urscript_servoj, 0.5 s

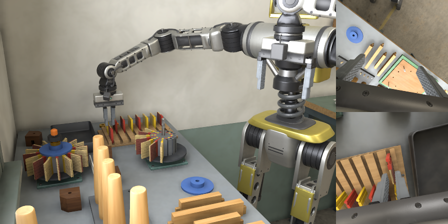R joints 69 76 -88 72 -89 71 -70, 408 -544 90, 0 0 -100, 92 -40 0, 15. L joints 118 46 -95 113 -66 97 -112, 369 164 360, 0 0 -100, 0 100 0, 110. Torso joints 490. Base. Camera 1144 577 585, -65 -69 -32, -73 69 0
servoj([1.2110, 1.3221, -1.5401, 1.2612, -1.5590, 1.2391, -1.2201]) # right
rq_move(220) # right
servoj([2.0663, 0.8004, -1.6537, 1.9784, -1.1457, 1.6844, -1.9518]) # left
rq_move(0) # left
set_torso([0.490])
set_base([0.000, 0.000, 0.0000])

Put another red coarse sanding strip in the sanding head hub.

servoj([1.1616, 1.2887, -1.5518, 1.2166, -1.5421, 1.1852, -1.2357]) # right
servoj([2.0665, 0.8011, -1.6536, 1.9793, -1.1457, 1.6844, -1.9516]) # left
set_base([0.000, 0.000, 0.0002])
